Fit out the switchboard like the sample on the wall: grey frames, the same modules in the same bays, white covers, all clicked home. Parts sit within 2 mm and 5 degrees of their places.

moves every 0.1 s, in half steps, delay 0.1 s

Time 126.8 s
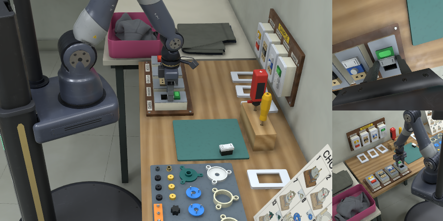C535 R507721589500600500506500400051e475585578

R502476499
R502458496500502500500
R514456479500512500500
R529468456500526500503
R546484430500542500500
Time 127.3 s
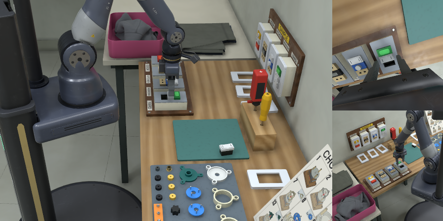C535 R508714587500600500502500400051e470581575

R563494409500554500500
R569500398500560500500
R570502395498564501500
R571502394498564501500
R571500394499564498500
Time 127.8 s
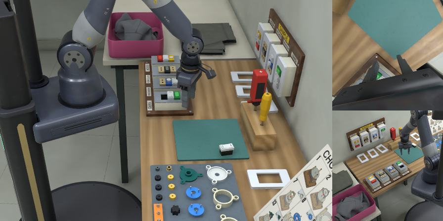C535 R525712562500600501453500412054e476584563

R573500393499564498500
R571500394497564500500
R572502395497562500500
R568506399499560498500
R553524422500546500500
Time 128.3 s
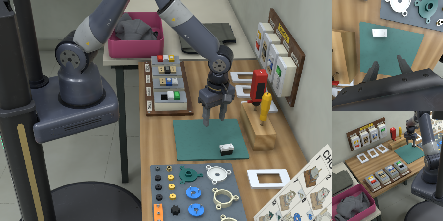C535 R544712533500600500411500454054e487593548

R536540446500532500500
R518540475499516498500
R505530493
R500518500
R498508501
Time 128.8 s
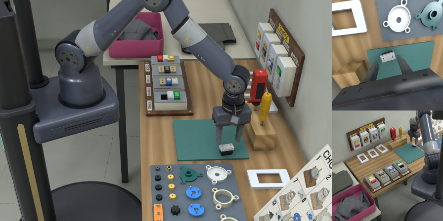C535 R553721520500600501402500478054e495603541

hold
hold
hold
R497512500498502501500
R494524499
R496522501
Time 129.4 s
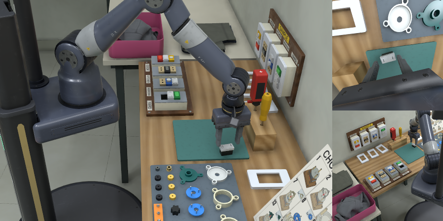C535 R553723520500600500402500479054e496605540

R497510500500500500479
hold
R500500500
hold
R495496504
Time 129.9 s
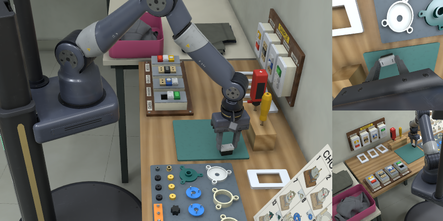C535 R552726520499600500402499479043e498606540

R485474517500490500500
R472448535502478499500
R449424567502460499500
R430418592500446500500
R421442602500440500500
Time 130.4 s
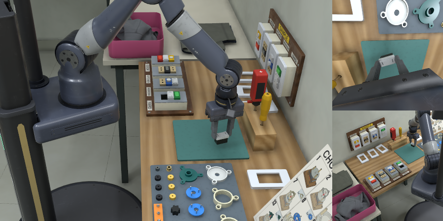C535 R546716529500600500407500462043e490596546

R418474605501436502500
R418492605501436502500
R416498606501436502500
R418500605501436502500
R418500605501436502500
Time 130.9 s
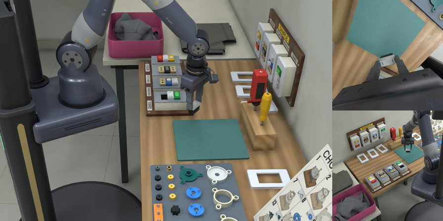C535 R527708554500600499439500421043e473582561

R418500605501436502500
R424500600501440502500
R439502580501452502500
R454506558501464502500
R475514530503480500500
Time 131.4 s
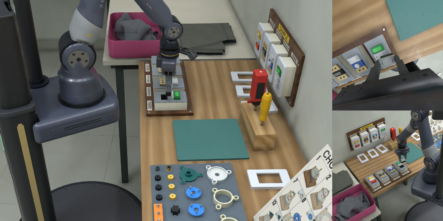C535 R504708584500600499497499400043e462578573

R492520509
R500516500
R500508500
hold
hold
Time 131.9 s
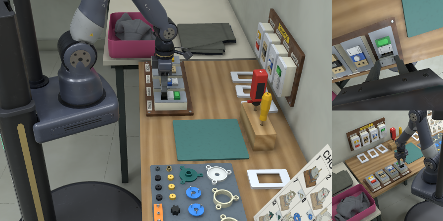C535 R501712588500600500505500400043e464579575

hold
R500506500
R500514500500498500500
R502518499
R500520500
R499522498
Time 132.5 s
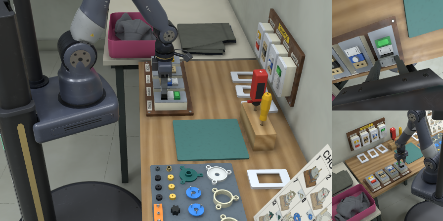C535 R501715588500600500506500400043e467580576

R499522498
R499522498
R499524498
R498528501
R498532501
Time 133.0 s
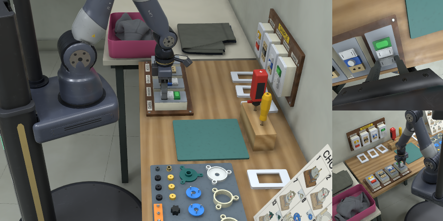C535 R501720588500600500506500400043e471583578

hold
hold
R498512501
R498504501501500502510
R498502501501500502508
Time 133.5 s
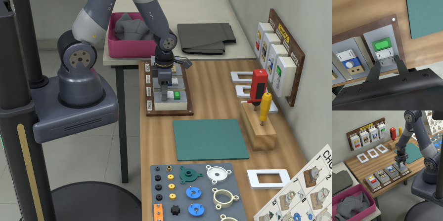C535 R501721588500600500506500400043e473584579

hold
R499498498500500500500
R500494497
R502476499
R505460493
